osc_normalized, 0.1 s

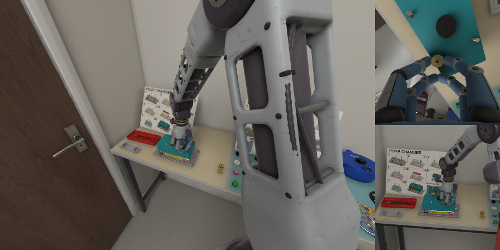R 749 39 99, 0 0 -100, 38 -92 0, 19, tips 18 -17 146, 18 18 146, -18 6 142, -18 -5 142. Base. Head -18 33. Camera 296 162 541, 80 -26 -54, -31 -95 0

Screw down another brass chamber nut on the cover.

[0.002, 0.021, -0.002, -0.003, -0.006, -0.346, 0.94, -0.001, -0.010, 0.007, 0.000, 0.013, 0.007, 0.000, 0.010, 0.005, 0.000, -0.010, 0.005, 0.000, 0.000, 0.000, 0.000, 0.000]
